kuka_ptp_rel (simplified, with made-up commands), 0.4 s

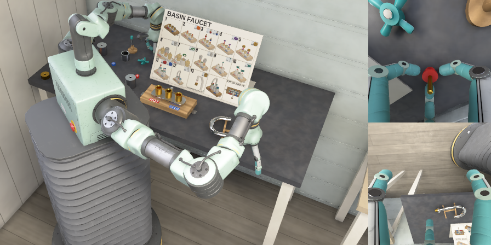R joints 129 77 -108 108 -126 134 71, 376 -454 1107, 0 0 -100, 0 100 0, 142, tips 0 -82 147, 71 41 147, -71 41 147. L joints 84 51 -104 53 -107 86 91, 563 505 852, 0 0 -100, -42 91 0, 38, tips 0 27 133, 24 -13 133, -23 -13 132. Torso joints 378. Base. Camera -318 -1150 2205, 39 59 -71, 86 -52 3

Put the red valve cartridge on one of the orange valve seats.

L: PTP_REL {A1 -0.04, A2 -0.02, A3 0.01, A4 0.02, A5 0.00, A6 -0.03, A7 0.05}
L: GRIP(30.1)
L: SET_thumb({thumb_x 0.0, thumb_y -7.2, thumb_z -0.1})
L: SET_index({index_x -4.3, index_y 2.1, index_z -0.1})
L: SET_middle({middle_x 3.3, middle_y 2.0, middle_z -0.1})
